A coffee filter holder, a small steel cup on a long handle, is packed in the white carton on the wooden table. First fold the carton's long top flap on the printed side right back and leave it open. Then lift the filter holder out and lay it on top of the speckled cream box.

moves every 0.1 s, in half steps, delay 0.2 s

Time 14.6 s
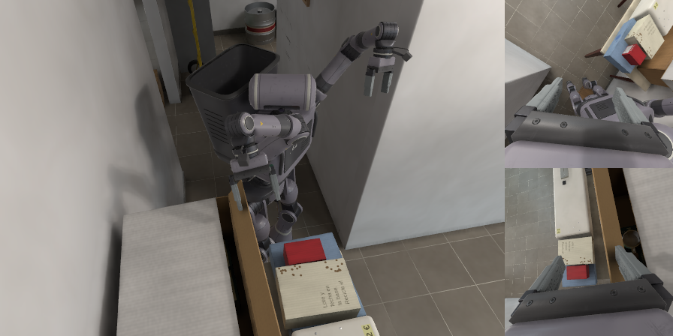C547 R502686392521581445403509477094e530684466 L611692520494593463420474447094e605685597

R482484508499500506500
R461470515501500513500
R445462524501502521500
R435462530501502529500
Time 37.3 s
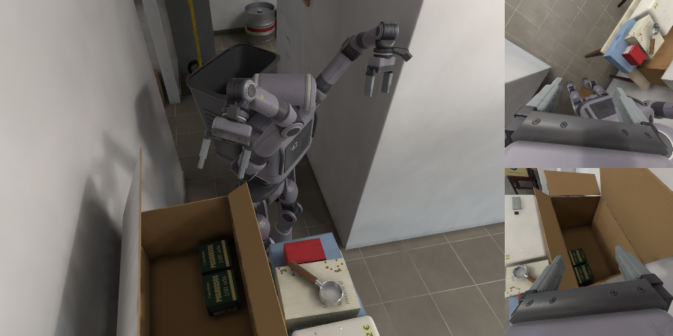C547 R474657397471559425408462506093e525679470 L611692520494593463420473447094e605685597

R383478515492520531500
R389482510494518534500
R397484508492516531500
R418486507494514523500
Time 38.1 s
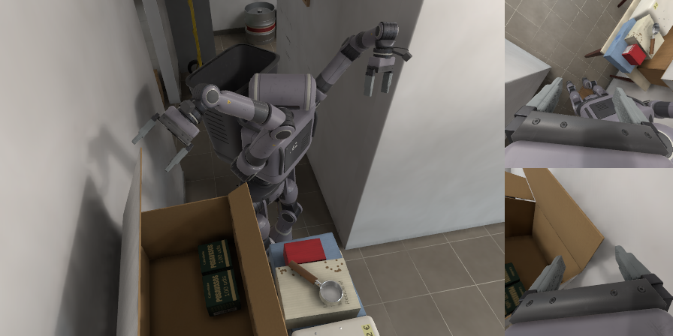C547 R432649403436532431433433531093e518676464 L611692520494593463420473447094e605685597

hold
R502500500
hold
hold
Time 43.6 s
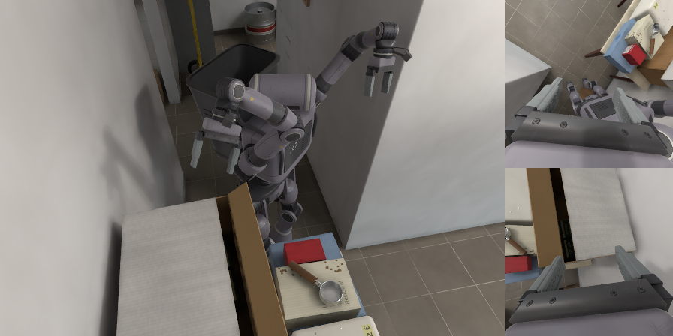C547 R469669409472576441412455483093e527681466 L611692520494593463420473447094e605685597

hold
hold
hold
hold
hold
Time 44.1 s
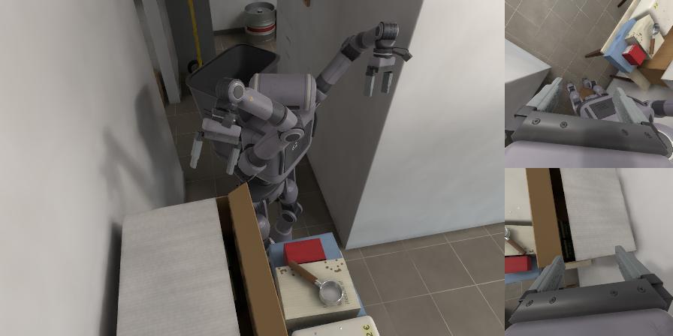C547 R469669409472576441412455483093e526681466 L611692520494593463420473447094e605685597

hold
hold
hold
hold
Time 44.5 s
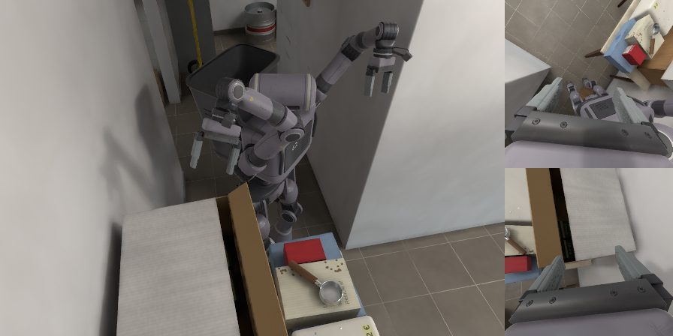C547 R469669409472576441412455483093e526681466 L611692520494593463420473447094e605685597

hold
hold
hold
hold
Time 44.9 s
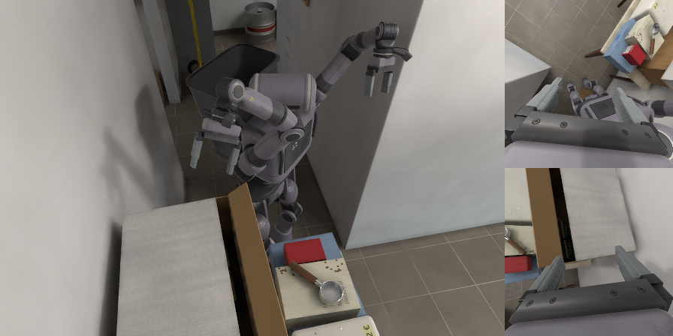C547 R469669409472576441412455483093e526681466 L611692520494593463420473447094e605685597

done
